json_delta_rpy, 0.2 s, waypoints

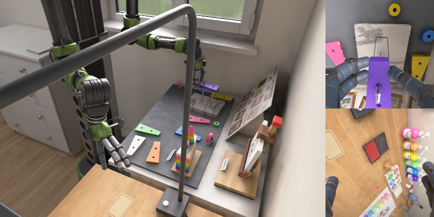R 565 -386 256, 62 -19 -76, 77 -1 64, 126, tips 0 -75 146, 12 74 147, -12 74 147. L 397 363 161, 14 -2 -99, -10 99 -4, 26, tips 0 21 143, 12 -22 145, -12 -23 146. Base. Camera 1005 -658 835, -53 61 -59, 76 65 0

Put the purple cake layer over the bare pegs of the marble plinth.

{"right": {"position": {"x": -0.6, "y": -0.3, "z": 0.5}, "rotation": {"roll": -0.2, "pitch": 0.4, "yaw": -0.1}, "index": {"index_x": 0.0, "index_y": -0.1, "index_z": 0.0}, "middle": {"middle_x": 0.0, "middle_y": -0.1, "middle_z": 0.0}}, "left": {"position": {"x": 0.0, "y": 0.0, "z": -4.4}, "rotation": {"roll": 0.0, "pitch": 0.2, "yaw": -0.2}, "grip": 0.09, "thumb": {"thumb_x": 0.0, "thumb_y": -19.9, "thumb_z": -7.5}, "index": {"index_x": 0.0, "index_y": 16.8, "index_z": -6.1}, "middle": {"middle_x": 0.0, "middle_y": 18.8, "middle_z": -7.1}}, "base": {"forward": 0.2, "left": -0.3, "turn_left": 0.0}}
